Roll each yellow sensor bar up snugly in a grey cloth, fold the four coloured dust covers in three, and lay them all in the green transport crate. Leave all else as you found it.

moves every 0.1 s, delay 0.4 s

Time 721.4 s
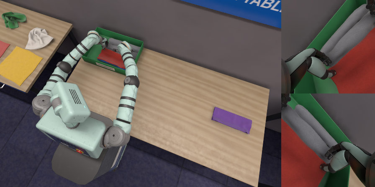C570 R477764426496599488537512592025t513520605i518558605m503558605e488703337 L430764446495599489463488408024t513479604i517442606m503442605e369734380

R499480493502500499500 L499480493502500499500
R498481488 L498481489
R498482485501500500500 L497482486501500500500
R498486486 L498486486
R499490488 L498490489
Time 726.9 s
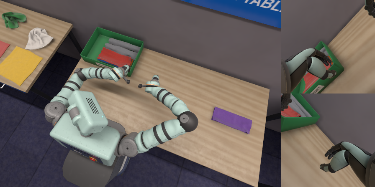C570 R527748357502600506537493593026t513520605i518558605m503559605e555674276 L480748376503600506463507407026t513480604i518442606m503441605e403736366

B495434500
B494432501
B494430501
B494429500
B494428500
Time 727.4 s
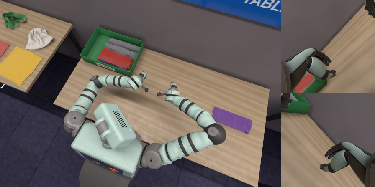C570 R559748342502600507536493593026t513520605i518558605m503559605e590674258 L512748361503600506463507407026t513480604i518442606m503441605e438736349

B495428501
B495428501
B494428500
B494429500
B495431501
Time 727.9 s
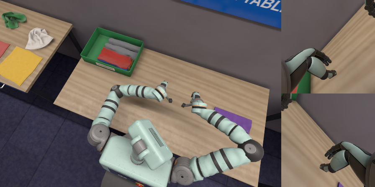C570 R590748326502600507536493593026t513520605i518558605m503559605e618674245 L543748345503600506463507407026t513480604i518442606m503441605e466736335

B495434501
B495436501
B495439500
B495442500
B496446501
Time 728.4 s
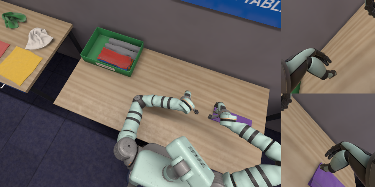C570 R629748308502600507536493593026t513520605i518558605m503559605e660674225 L582748326503600507464507407026t513480604i518442606m503441605e508736314

B496451501
B496455500
B497460500
B497465500
B497470500
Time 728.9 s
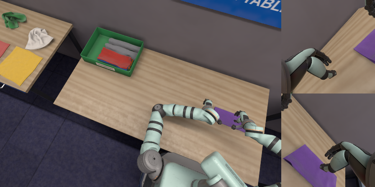C570 R658748294502600507536493593026t513520605i518558605m503559605e688674212 L611748312502600507464507407026t513480604i518442606m503441605e536736301

B498475500
B499481500
B499487501
B499493501
hold
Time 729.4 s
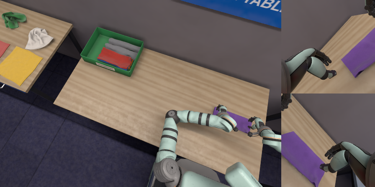C570 R676748285502600507536493593026t513520605i518558605m503559605e705674203 L629748304502600506464507407026t513480604i518442606m503441605e552736293

hold
hold
hold
hold
hold
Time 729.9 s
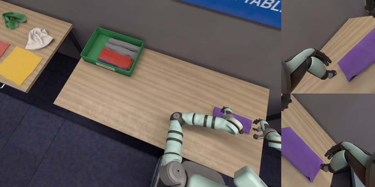C570 R680748283502600507536493593026t513520605i518558605m503559605e708674202 L633748302503600506464507407026t513480604i518442606m503441605e555736291

hold
hold
R500503498 L499503498
R502508495 L501508497
R504513493501501499500 L502513495501501500500
